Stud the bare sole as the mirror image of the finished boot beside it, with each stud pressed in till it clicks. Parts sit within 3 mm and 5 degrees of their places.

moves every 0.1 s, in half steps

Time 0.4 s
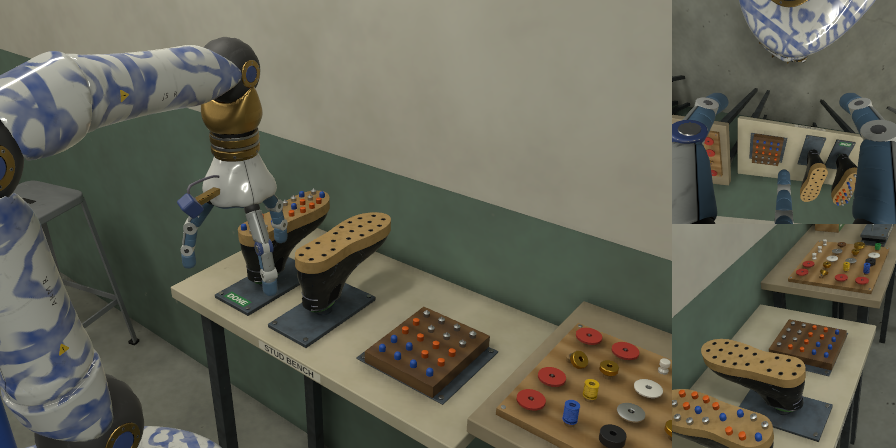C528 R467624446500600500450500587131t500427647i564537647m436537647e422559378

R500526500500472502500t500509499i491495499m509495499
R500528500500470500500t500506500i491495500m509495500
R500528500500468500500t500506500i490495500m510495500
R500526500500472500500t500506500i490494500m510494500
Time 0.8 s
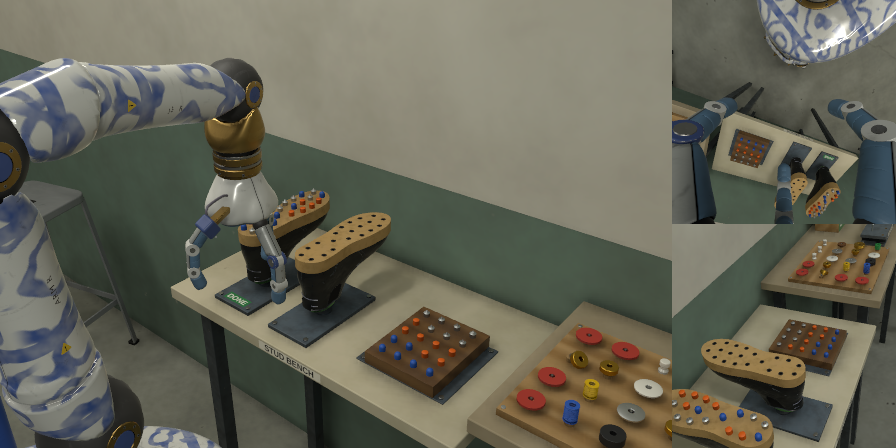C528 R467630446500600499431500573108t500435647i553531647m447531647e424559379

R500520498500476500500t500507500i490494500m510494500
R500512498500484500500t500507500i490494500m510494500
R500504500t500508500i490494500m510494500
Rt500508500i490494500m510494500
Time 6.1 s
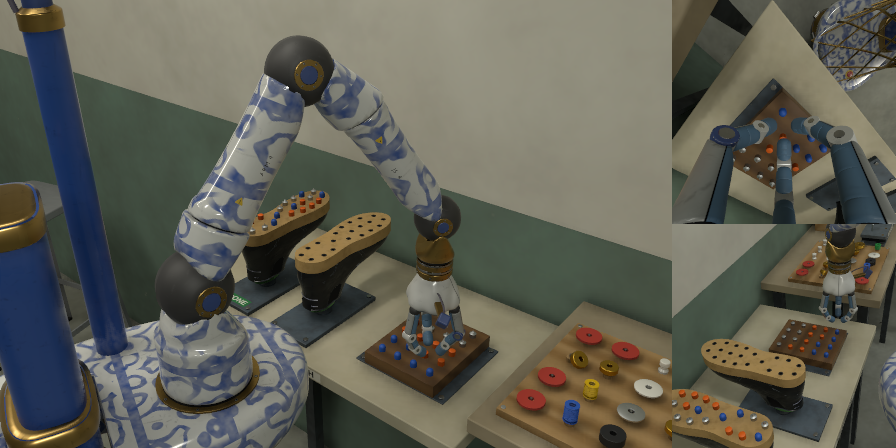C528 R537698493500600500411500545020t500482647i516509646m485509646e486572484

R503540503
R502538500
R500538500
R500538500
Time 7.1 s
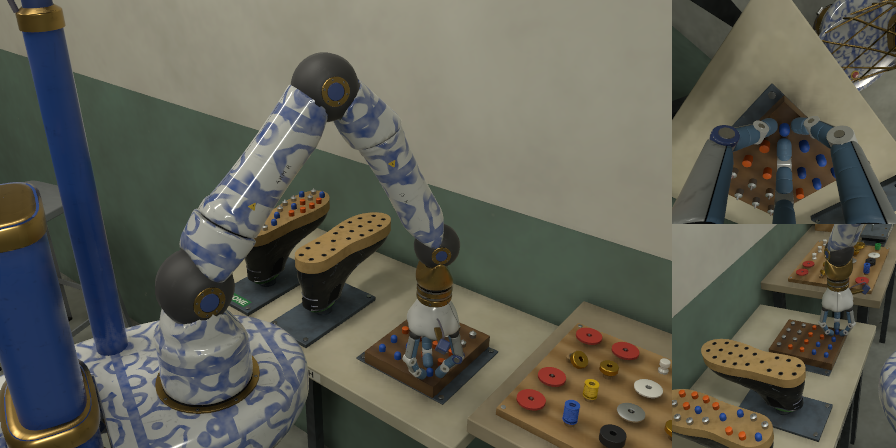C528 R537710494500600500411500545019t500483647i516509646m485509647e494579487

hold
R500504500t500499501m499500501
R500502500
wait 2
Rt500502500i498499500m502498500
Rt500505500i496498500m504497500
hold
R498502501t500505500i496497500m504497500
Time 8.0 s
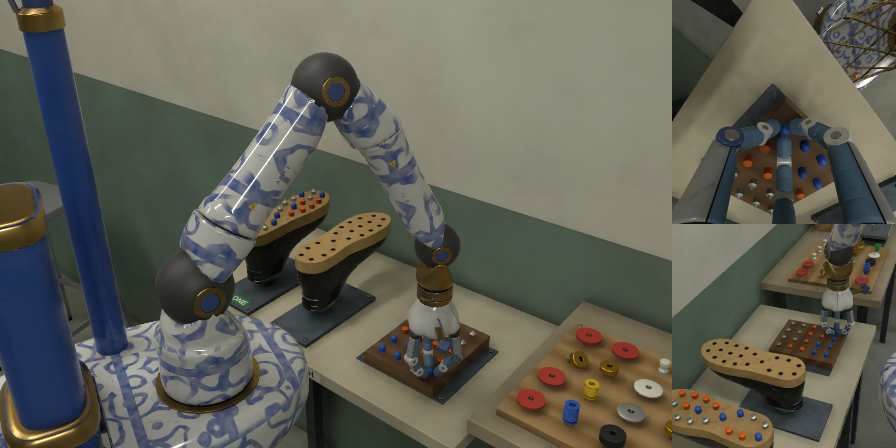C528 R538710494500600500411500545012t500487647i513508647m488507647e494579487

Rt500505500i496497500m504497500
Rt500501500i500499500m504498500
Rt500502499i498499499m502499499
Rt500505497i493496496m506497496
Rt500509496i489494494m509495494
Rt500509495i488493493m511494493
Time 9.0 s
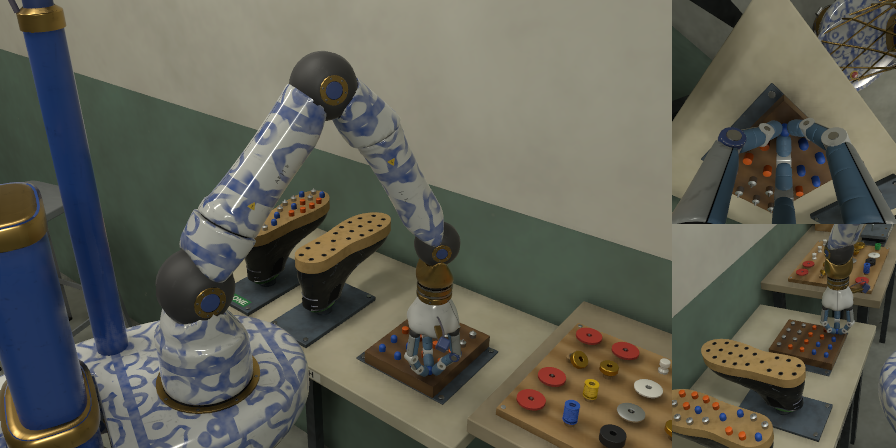C528 R537708494500600500411500545007t500489646i511506646m490505646e493578487

R499454504
R496440516
R492432533
R488430557
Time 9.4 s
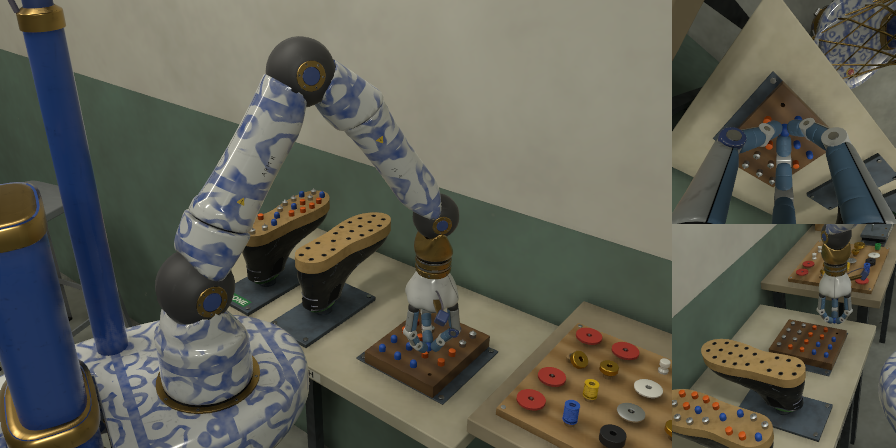C528 R537698496500600500411500545007t500489646i511506646m490505646e484572485

R485434579e452482519
R480442590
R479448596
R479452596
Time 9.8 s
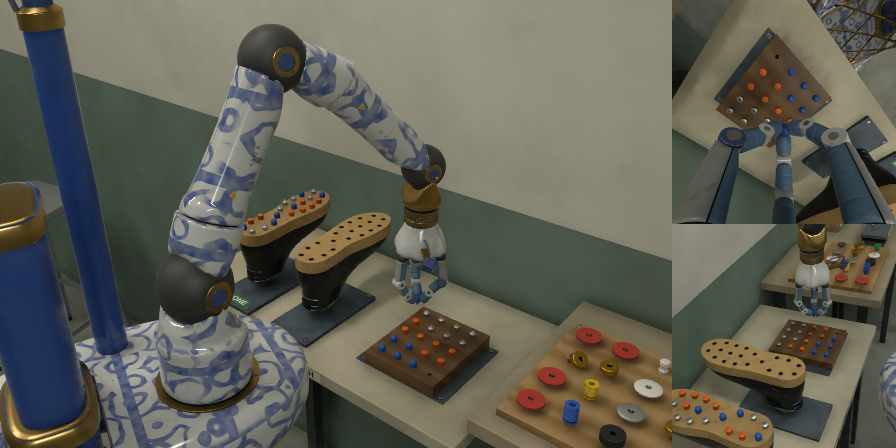C528 R533684514500600500411500545007t500489646i511506646m490505646e475569489

R478456600500500500500
R480460602
R480464602
R478466602
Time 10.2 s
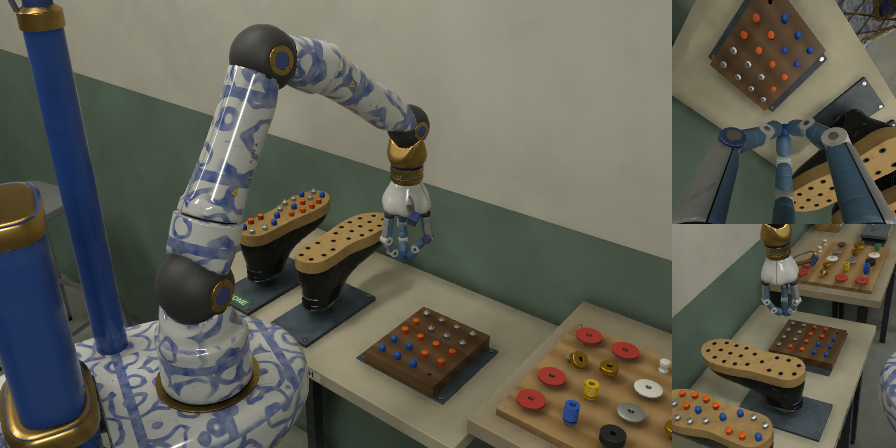C528 R528673539500600500411500545007t500489646i511506646m490505646e472571495

R477470604e491524545
R479476606
R476482607500500500500
R476490607
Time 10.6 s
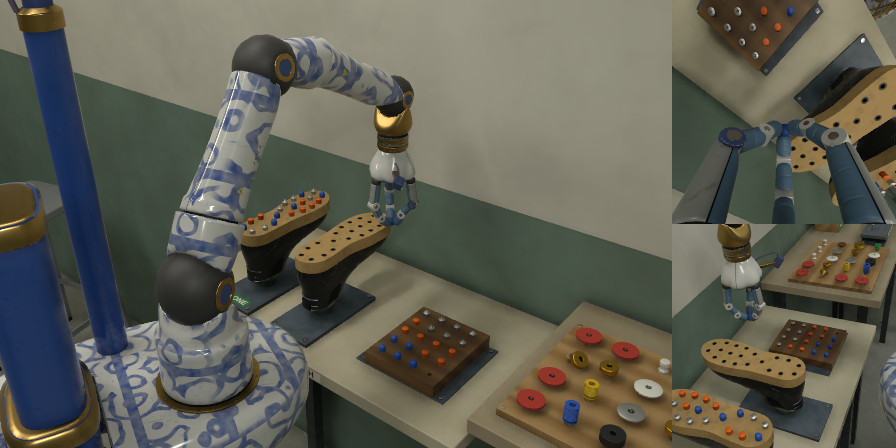C528 R523667562500600499411500545007t500489646i511506646m490505646e471578506

R479498606
R479506598
R482512584
R487518561
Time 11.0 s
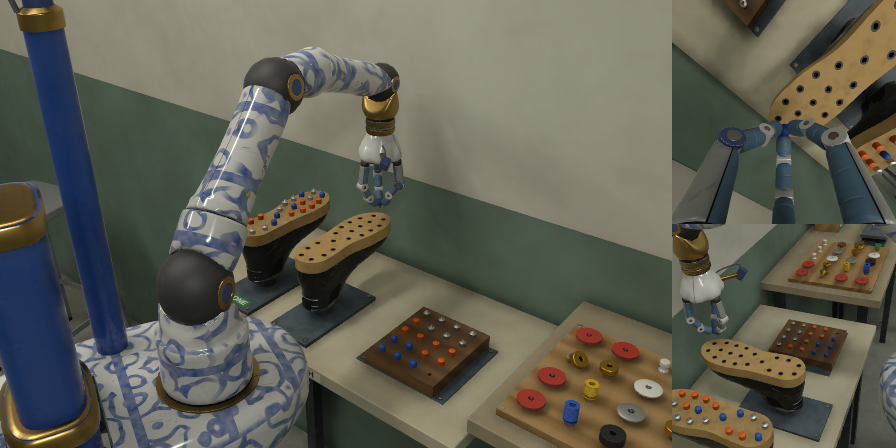C528 R518668584500600499411501545007t500489646i511506646m490505646e473590519

R493522537
R496514516
hold
R500500498
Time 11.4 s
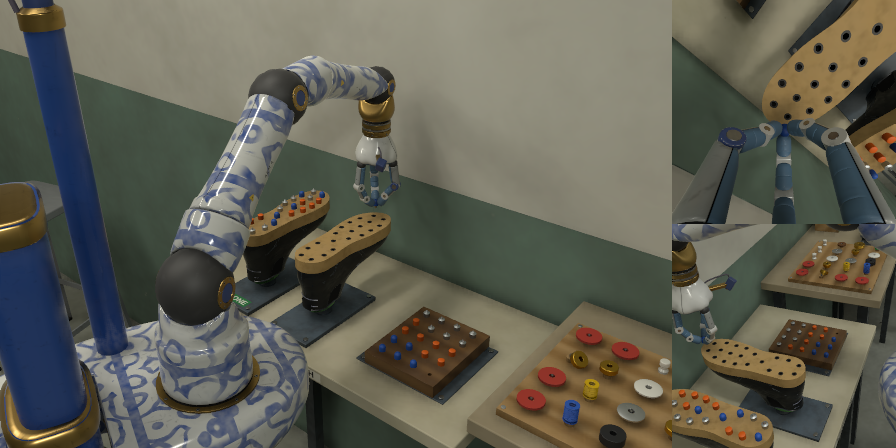C528 R517671589500600499411500545007t500489646i511506646m490505646e474594522

hold
hold
hold
hold
R497514497
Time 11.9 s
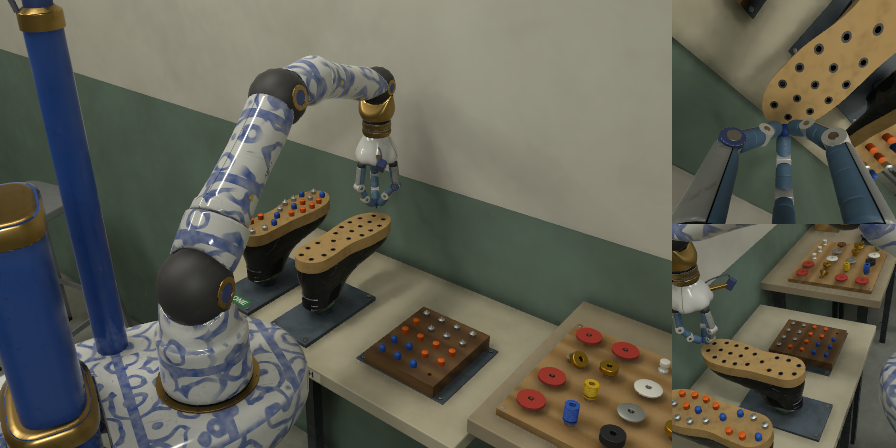C528 R517672588500600500411500545007t500489646i511506646m490505646e474594522

R493528496
R495528497
R499520498
hold
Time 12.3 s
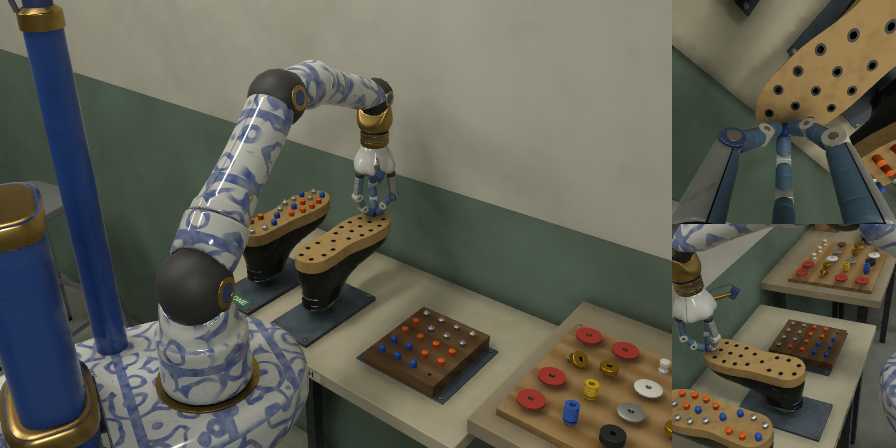C528 R516677588500600499411500545007t500489646i511506646m490505646e473594522

R500502500
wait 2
R500500500t500504498i495496497m505497497
R500502500t500501500i499500500m501500500
Rt500499500i501501500m499500500
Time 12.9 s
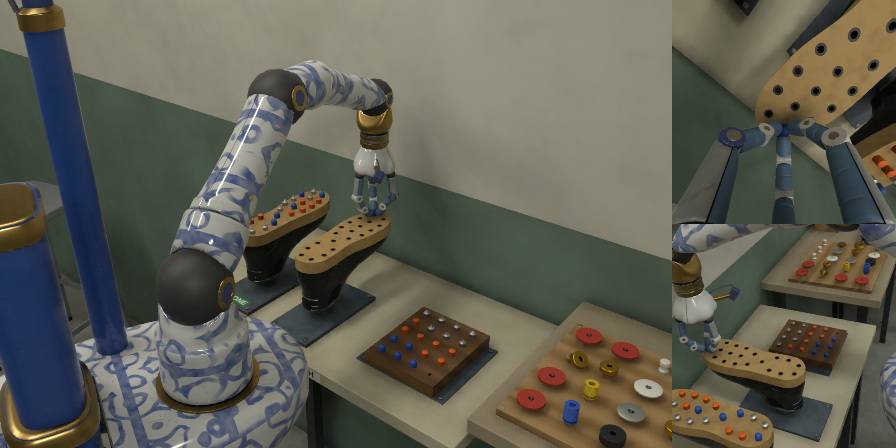C528 R516677588500600500411500545008t500488646i512507646m490506646e473594522

Rt500498500i501501500m499501500
Rt500498500i502501500m498501500
Rt500497500i502501500m497501500
Ri502501500
R500498500m498501500
R500488500t500499500e493498502
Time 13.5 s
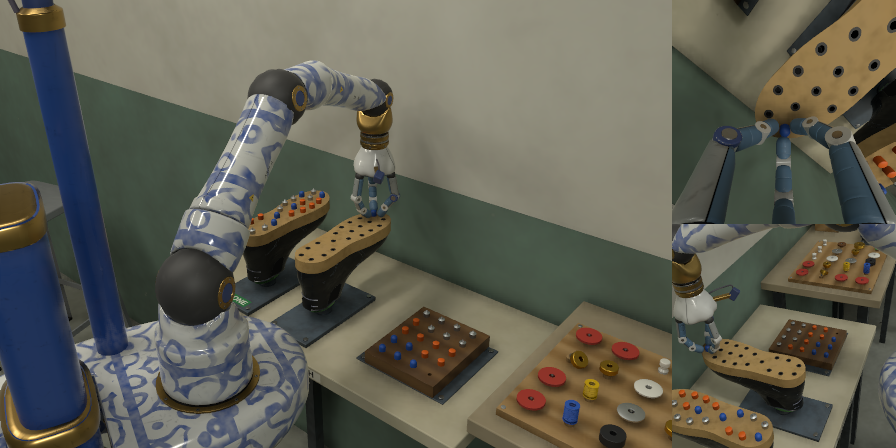C528 R516677588500600500411500545016t500484646i514508647m486507646e473594522

R500478500t500499500m499501500
R498484500m499501500
R500494498t500499500
hold
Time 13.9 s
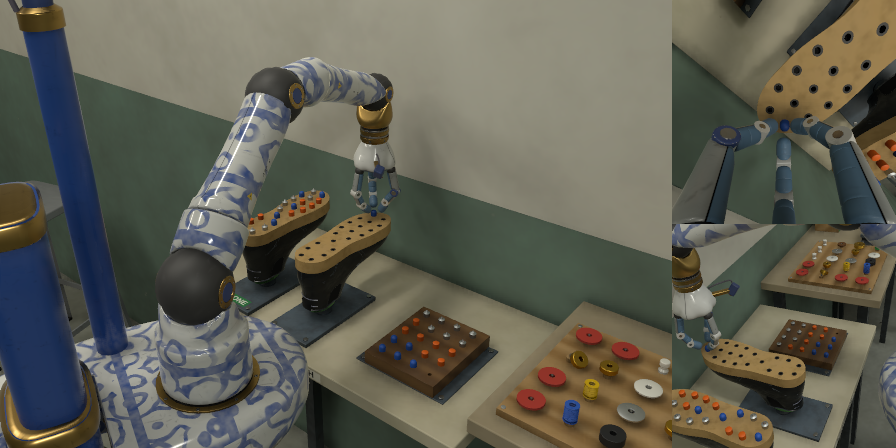C528 R516675588500600500411500545018t500483646i515509647m485508646e472593522

hold
Rt500503500i498499500m502499500
Rt500505500i496497500m504498500
hold
Rt500505500i496497500m504498500
Rt500505500i495498500m504498500
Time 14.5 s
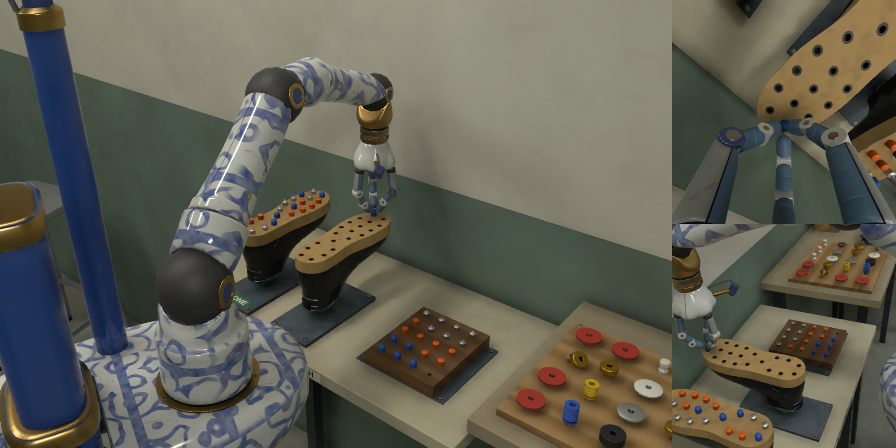C528 R516675588500600500411500545009t500488647i511506647m489506646e472593522

Rt500505500i495498500m504498500
Rt500505500i495498500m504498500
Rt500505500i495497500m504498500
R500502500m505497500
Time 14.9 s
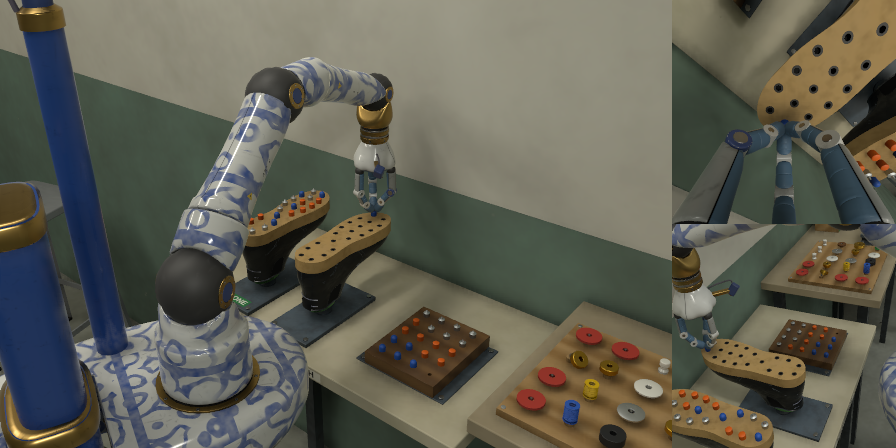C528 R516675588500600500411500545001t500493647i507505648m492505647e472593522

R500512500t500504498i494496497m505497497
R500522500t500507496i491494494m509495495
R502530500
R502538500
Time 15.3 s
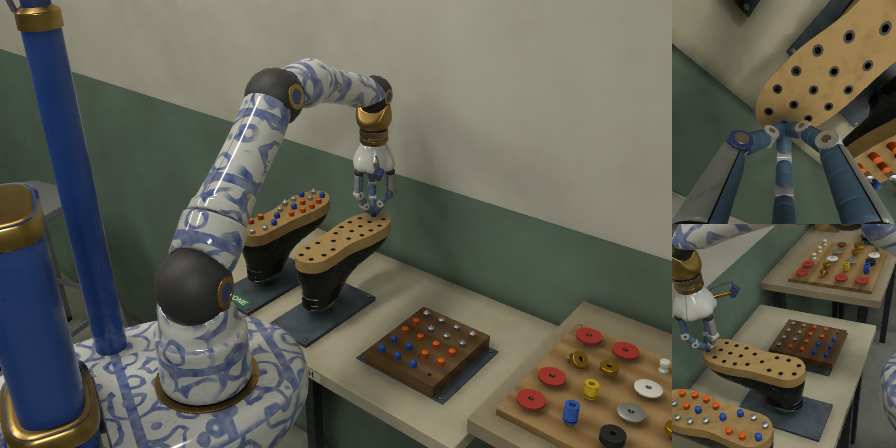C528 R516676588500600500410500545000t500494647i507505647m493504647e473594522

R502536500
R502536500
hold
hold
R501510502t500505497i492495496m507496496
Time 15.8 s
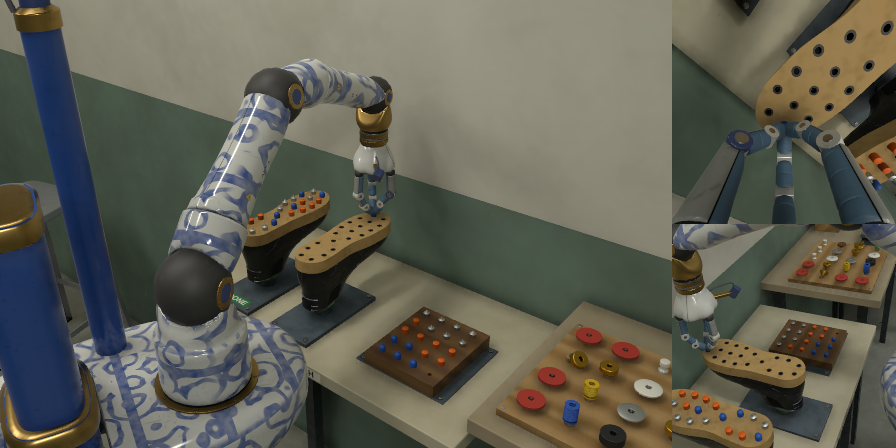C528 R516676588500600500411500545000t500494647i507505647m493504647e473594522

R504486499t500498499i499499498m500499498
R514468483500502500500t500491500i506503500m494503500
R526460461500504500500t500489500i509504500m491505500
R542472438500504500500
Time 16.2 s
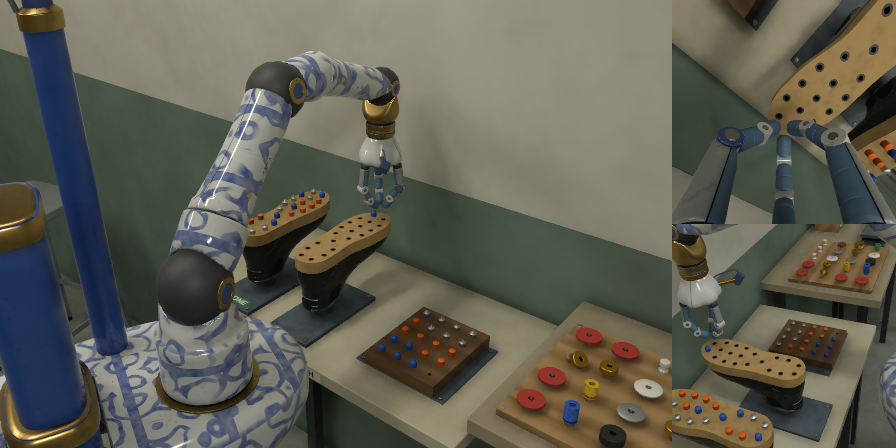C528 R520670582500600500411500546013t500485646i512507646m488507646e473590519

R554486422500506500500t500495500
R557498415500506500500m498501500e513470464
R557510415500506500500
R557520417498508500500
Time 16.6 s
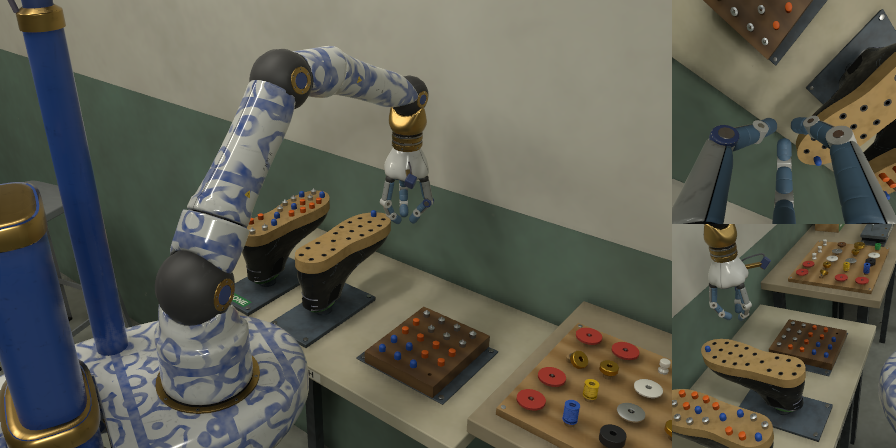C528 R532670564500600500414500551020t500482646i516509647m485509646e476583510

R557528415498508500500
R555534418500506500500
R554538420500506500500
R554542422498508500500
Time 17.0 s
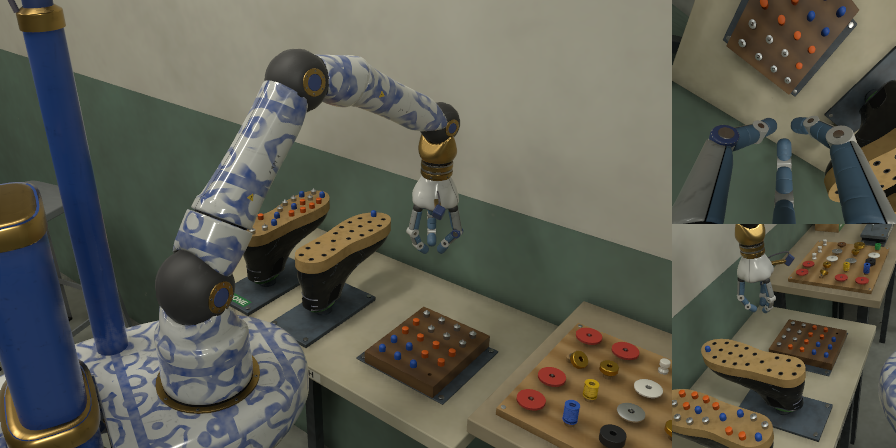C528 R543677548500600500416500554020t500482646i516509647m485509646e483582504

R551546424498508500500e531510489
R549550425500508500500e533514489
R548554427500508500500e538520487
R547562431500506500500e542526487
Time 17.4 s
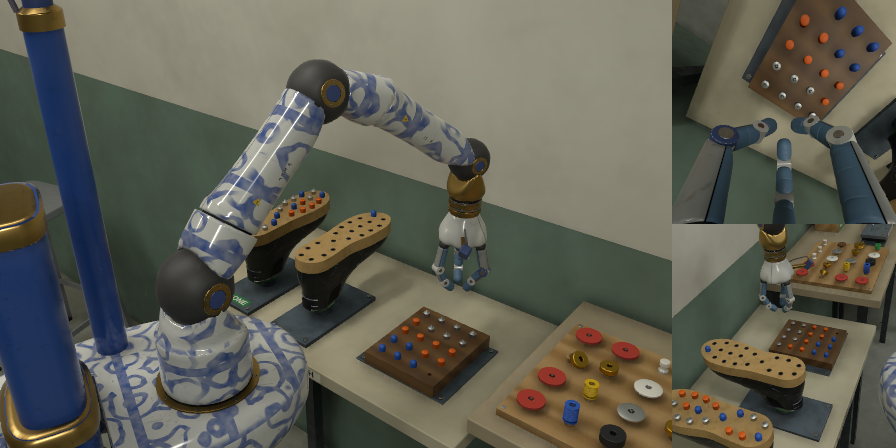C528 R556690529499600500420500560020t500482646i516509647m485509646e491585501

R544566438500504498500
R529566456500504498500
R517564473500504500500
R507554487
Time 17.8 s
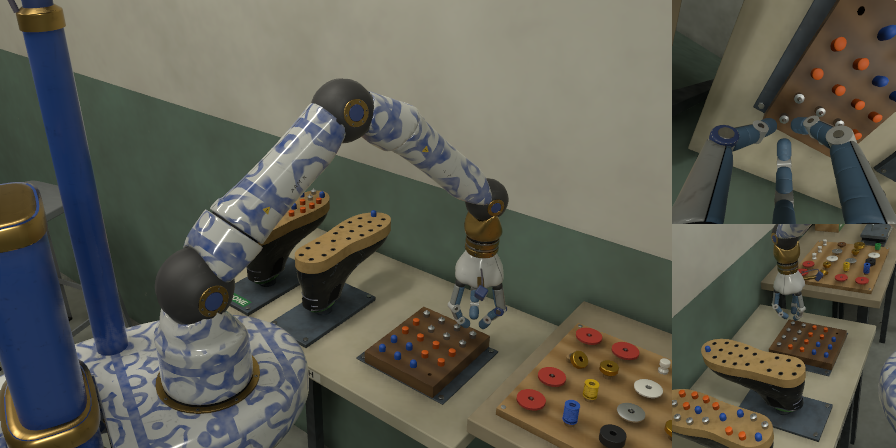C528 R561704521499600500422499562020t500482646i516509647m485509646e500592500

R503542497
R500528500
R498518500
R500510500
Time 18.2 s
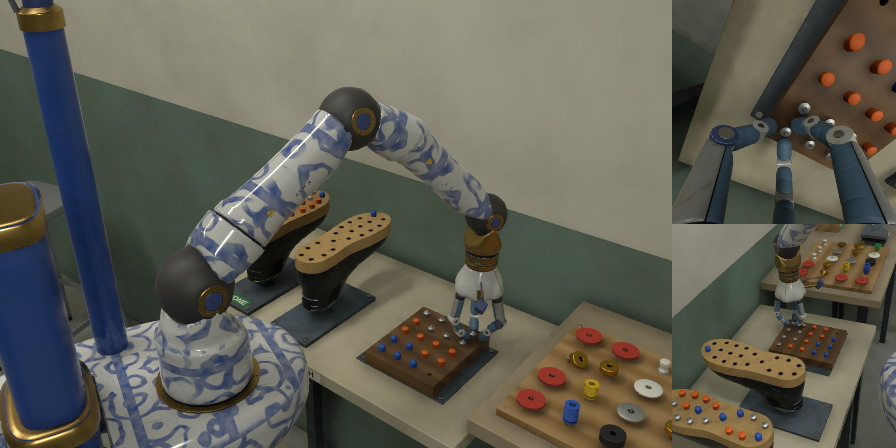C528 R561710520499600500422500562020t500482646i516509647m485509646e502596501

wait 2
Rt500504500i496498500m503498500
hold
Rm503498500
Rt500504500i496498500m503498500
